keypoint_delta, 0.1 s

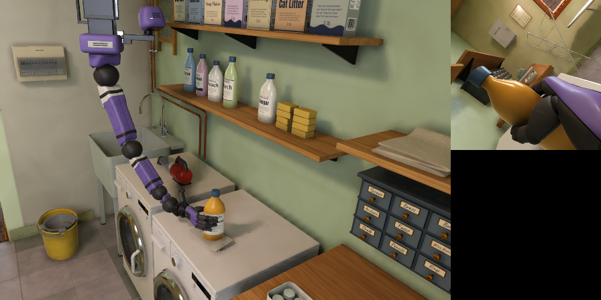R -7 811 1268, 100 -1 7, 7 -1 -100, 59, tips 16 12 123, 21 86 123, 4 85 123, -13 85 120, -28 102 98. Base. Camera 937, 2 37 93, 100 -5 0

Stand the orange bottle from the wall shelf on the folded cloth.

R500501501500501505500502496t499498500i499502500m500502500r500502500l500502498 B500500500
